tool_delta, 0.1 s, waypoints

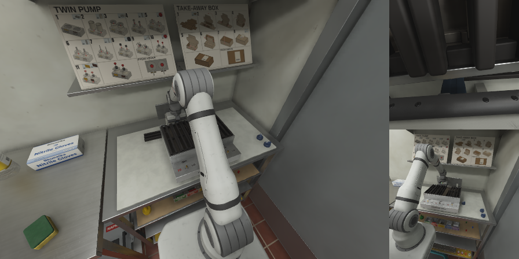R -111 597 654, 0 100 0, -94 0 -34, 0. Base. Camera 1542, 0 68 73, 100 0 0

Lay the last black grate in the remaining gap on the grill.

R496539468501485474511 B500500500
